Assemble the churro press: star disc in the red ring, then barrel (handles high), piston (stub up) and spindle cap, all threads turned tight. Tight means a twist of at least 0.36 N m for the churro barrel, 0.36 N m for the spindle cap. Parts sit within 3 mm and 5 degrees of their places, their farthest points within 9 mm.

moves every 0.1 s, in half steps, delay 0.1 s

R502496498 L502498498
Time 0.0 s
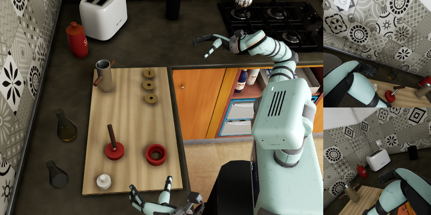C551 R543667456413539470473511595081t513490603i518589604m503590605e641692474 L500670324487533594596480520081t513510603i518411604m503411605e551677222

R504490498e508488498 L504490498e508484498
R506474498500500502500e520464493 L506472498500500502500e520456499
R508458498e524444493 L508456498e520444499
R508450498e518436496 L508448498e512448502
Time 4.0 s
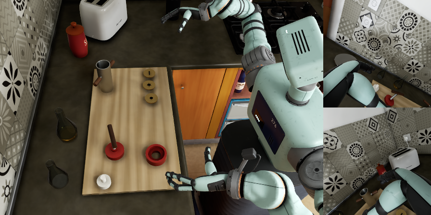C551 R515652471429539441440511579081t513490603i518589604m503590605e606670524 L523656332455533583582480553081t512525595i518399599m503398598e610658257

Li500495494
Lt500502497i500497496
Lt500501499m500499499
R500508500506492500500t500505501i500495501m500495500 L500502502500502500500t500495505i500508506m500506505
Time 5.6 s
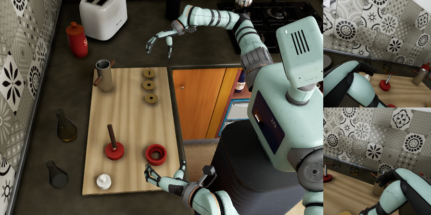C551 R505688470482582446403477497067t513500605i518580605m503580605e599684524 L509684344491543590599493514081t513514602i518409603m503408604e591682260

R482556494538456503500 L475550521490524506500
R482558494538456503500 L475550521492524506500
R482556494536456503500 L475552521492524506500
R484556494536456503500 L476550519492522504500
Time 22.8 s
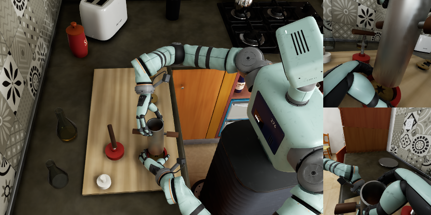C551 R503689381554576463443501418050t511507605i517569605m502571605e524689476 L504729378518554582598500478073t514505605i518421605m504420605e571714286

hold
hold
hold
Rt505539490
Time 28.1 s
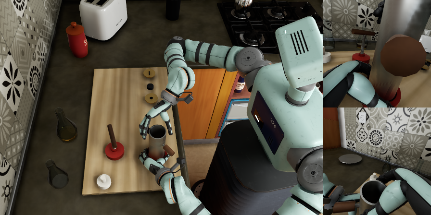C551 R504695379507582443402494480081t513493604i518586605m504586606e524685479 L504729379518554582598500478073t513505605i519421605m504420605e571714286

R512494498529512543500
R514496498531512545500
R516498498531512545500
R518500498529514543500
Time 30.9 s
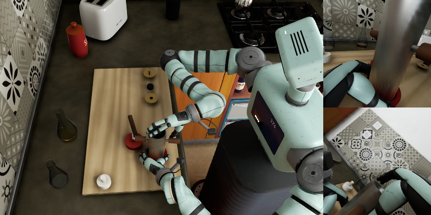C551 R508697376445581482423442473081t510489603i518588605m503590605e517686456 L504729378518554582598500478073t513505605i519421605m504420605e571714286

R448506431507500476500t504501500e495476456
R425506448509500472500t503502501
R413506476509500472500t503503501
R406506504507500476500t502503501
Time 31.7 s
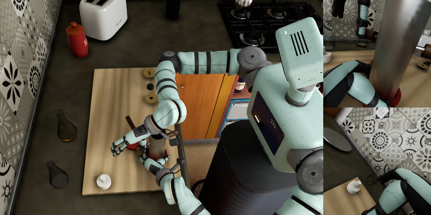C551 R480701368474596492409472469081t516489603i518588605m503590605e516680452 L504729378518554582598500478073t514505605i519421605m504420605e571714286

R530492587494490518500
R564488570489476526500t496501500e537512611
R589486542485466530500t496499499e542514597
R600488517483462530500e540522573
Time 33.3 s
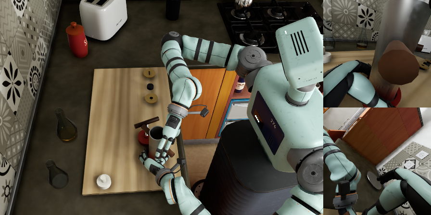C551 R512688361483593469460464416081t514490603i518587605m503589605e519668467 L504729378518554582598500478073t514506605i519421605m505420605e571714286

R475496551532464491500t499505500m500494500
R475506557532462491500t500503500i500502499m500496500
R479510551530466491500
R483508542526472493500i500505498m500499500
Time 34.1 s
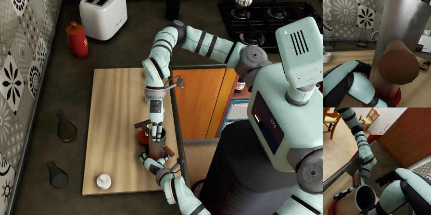C551 R504687379500600500496500400067t513501605i517581607m504580605e521660471 L504729378518554582598501478073t514506605i519421605m504420605e571714286

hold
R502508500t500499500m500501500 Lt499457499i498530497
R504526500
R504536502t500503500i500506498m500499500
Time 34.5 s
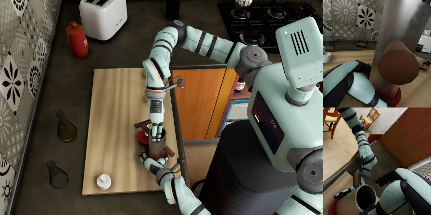C551 R504688379500600501495501400069t513498605i517579607m504581605e521660471 L504729378518554582598501478073t514506605i519421605m504420605e571714286

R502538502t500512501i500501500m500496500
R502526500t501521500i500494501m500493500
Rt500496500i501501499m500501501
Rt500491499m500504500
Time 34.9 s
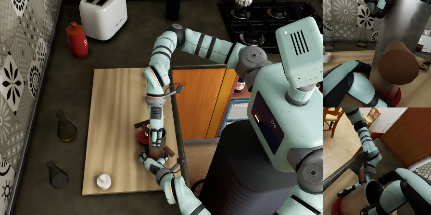C551 R505696379500600501495501400059t513506605i517579607m504577605e520665472 L504729378518554582598501478073t514506605i519421605m504420605e571714286

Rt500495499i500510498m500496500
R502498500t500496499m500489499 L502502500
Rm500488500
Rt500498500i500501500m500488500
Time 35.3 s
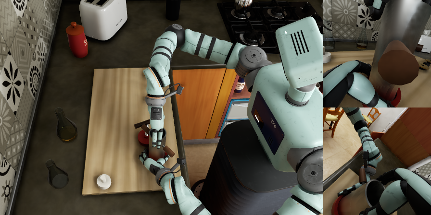C551 R505696379500600501495501400067t513500604i518586605m504574605e520665472 L504729378518554582598501478073t514506605i519421605m504420605e571714286

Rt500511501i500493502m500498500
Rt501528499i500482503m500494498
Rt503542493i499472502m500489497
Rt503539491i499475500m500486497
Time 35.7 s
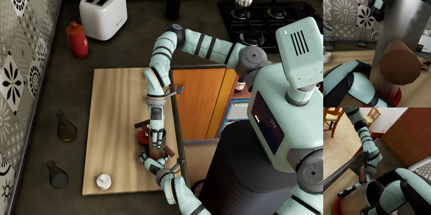C551 R505696379500600501495501400057t513506605i517579607m504571605e520665472 L504729378518554582598501478072t514505605i519422605m504420605e571714286

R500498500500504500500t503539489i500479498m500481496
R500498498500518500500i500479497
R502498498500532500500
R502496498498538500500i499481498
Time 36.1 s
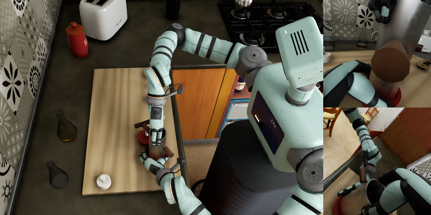C551 R505696379500600501489501401051t513508605i518572607m503571605e521664472 L504729378518554582598501478073t514506605i519421605m504420606e571714286

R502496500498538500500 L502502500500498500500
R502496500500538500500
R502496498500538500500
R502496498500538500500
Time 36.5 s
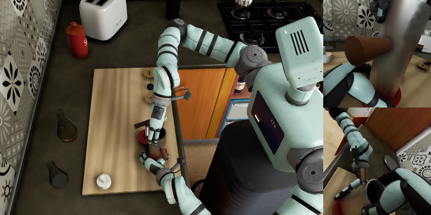C551 R505696379501600501461501408051t513508605i517572607m503571605e522659473 L504729378517554582598501479073t514506605i519421605m504420606e572714286

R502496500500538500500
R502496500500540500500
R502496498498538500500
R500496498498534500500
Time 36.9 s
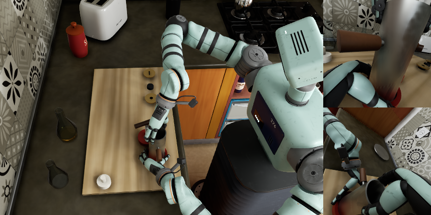C551 R505696379501600501436501423051t513508605i517572607m502571605e522654471 L504729378517554582598501479073t514506605i519421605m504420606e572714286

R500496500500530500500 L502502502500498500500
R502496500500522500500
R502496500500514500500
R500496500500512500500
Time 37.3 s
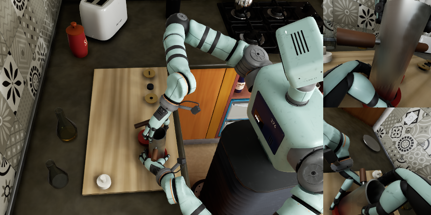C551 R505696379501600500421501439051t513508605i517572607m502571605e522650468 L504729378517554582598501480073t514506605i519421605m504420606e572714286

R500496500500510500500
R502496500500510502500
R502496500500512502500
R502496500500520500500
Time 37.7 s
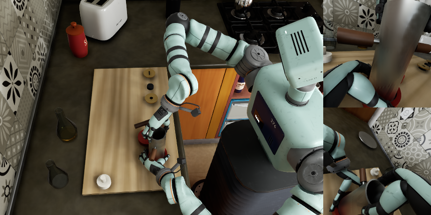C551 R505696379501600500416501446051t513508605i517572607m502571605e522649467 L504729378517554582598500480073t514506605i519421605m504420606e572714286

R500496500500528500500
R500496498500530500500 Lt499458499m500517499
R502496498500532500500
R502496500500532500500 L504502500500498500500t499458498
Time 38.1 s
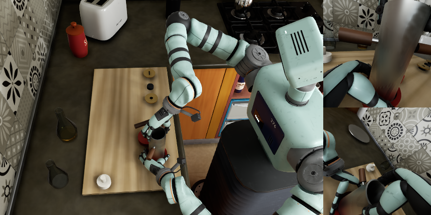C551 R505696379501600500407501463051t511508605i518572607m503571605e522645463 L504729378517554582598501480072t513505605i519422605m504420606e572714286

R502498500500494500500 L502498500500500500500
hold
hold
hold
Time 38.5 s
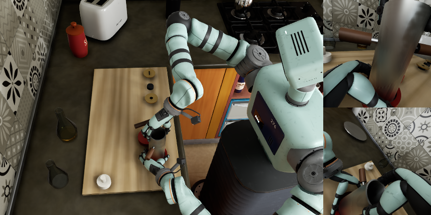C551 R505696379501600500406501466051t511508605i518572607m503571605e522644462 L504729378518554582598500479072t512505605i519422605m504420606e571714286

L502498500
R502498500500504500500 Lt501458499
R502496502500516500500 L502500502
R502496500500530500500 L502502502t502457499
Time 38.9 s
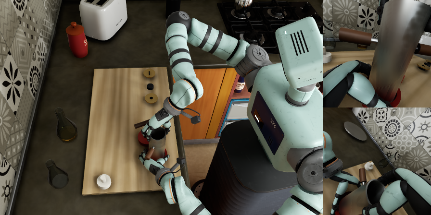C551 R505696379501600500406501467051t511508605i518572607m503571605e522644461 L504729378517554582598500479072t512505605i518422605m504420606e571714286

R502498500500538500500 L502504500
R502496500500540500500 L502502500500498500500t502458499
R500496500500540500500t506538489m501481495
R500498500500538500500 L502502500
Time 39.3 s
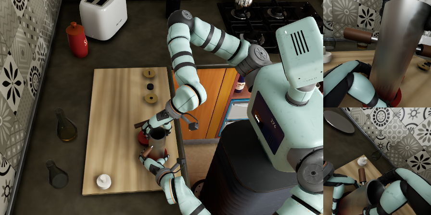C551 R505696379502600499400502492051t510508605i518572607m503571605e523638455 L504729378517554582598500479072t513505605i519422605m505420606e571714286

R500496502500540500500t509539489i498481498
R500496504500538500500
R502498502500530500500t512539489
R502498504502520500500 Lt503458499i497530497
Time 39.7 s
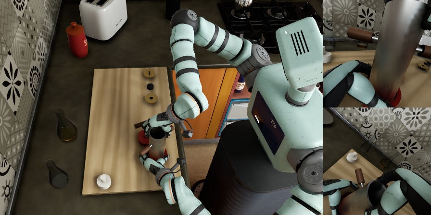C551 R505696378501600499402501520050t506509604i519571607m505572605e526632447 L504729378518554582598500479072t513505605i519422605m505420606e571714286

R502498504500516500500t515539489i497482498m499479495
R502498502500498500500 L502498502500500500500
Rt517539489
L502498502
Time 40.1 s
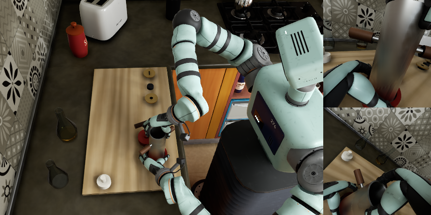C551 R505696378501600499403501526050t507509604i519571607m505572605e526631444 L504729379519554582597500477072t512505605i519422605m505420606e571714286

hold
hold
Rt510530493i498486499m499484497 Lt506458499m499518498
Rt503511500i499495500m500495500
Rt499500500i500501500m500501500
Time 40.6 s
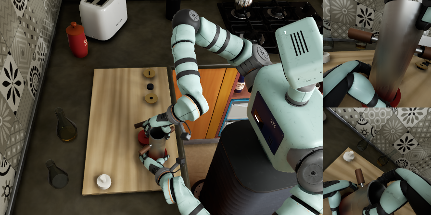C551 R505696378501600499403501524051t511508605i519571607m504572605e526631445 L504729379519554582597500477072t511505605i518422605m504420606e571714286

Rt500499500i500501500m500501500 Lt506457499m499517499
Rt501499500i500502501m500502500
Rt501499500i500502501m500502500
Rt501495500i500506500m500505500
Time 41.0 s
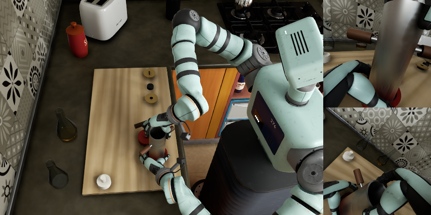C551 R505696379501600499403501525056t509506605i519574607m505574605e526631445 L504729379518554582598501478072t513506605i518422605m504420606e571714286

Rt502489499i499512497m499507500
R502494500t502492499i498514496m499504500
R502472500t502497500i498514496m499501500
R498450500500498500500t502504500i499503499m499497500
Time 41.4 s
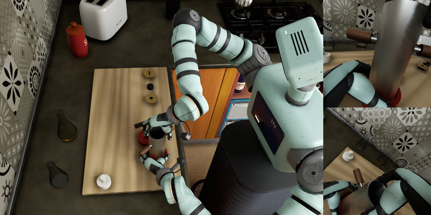C551 R505696378501600499403501526072t511498604i518584606m504581606e527631445 L504729379518554582598501478073t514506605i517421605m503420606e571714286

R484444492500486500500t501510501i500491501m500492500
R467450479500472500500t501513500i500488501m500489500 L502500500
R441470464498458502500t500512500i500488500m500488500
R421490454498446502500t500511500i500490500m500488500 Lt502458499
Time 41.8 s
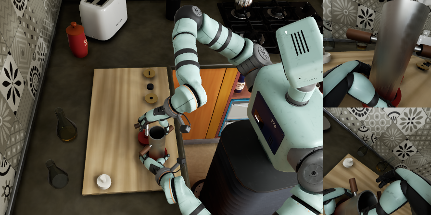C551 R501685376501600500401501515059t513505605i517580606m504573606e527629447 L504729379518554582598501478072t514506605i517422605m503421606e571714286

R411500452500442502500t500504500i500488500m500495500
R413504452500442502500t500504500i500488500m500496500 L500502500
R419518454498440502500t500500499i501500500
R427536458496440502500t500511498i500497500m500494499
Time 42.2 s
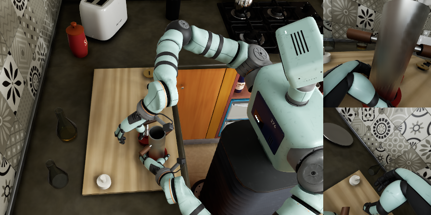C551 R482685366502600501404502473038t513514605i517566605m504564606e520644445 L504729379518554582598501478073t515506605i517422605m503421606e571714286

R437556464498442502500t500501500i500497500m500499500
R447572471498442504500t500507499i500493499m500497499 L502502500t501457498m500515498
R453582473498442504500t500497501i500497500m500502500 Lt501458499
R455582473498444502500
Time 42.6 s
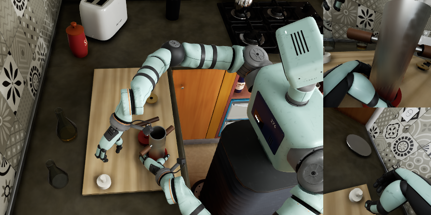C551 R468696358501600501425501434030t513519604i518563605m504560605e516661439 L504729379518554582598501478072t514506605i518422605m504421606e571714286

R465568477498454502500
R478548485498468502500
R490526494498484502500
hold
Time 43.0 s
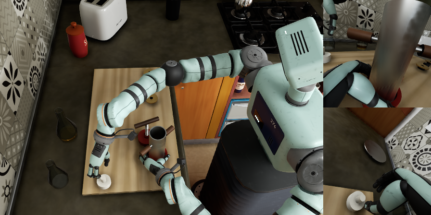C551 R459711353501600500452500412032t513517605i518562606m504562605e517674428 L504729379518554582598501478072t514506605i518422605m504421606e571714286

hold
Lt500457499
hold
hold
hold
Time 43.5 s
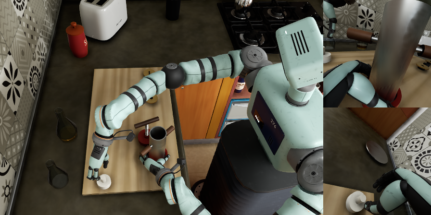C551 R459712352500600499454499411032t513517605i518562606m504562605e517675428 L504729378518554582598501478072t514506605i518422605m504421606e572714286

R502498504 Lt500458499i499529497
hold
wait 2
R504518500502498500500 Lt500456499m500515499
R506540496502496500500
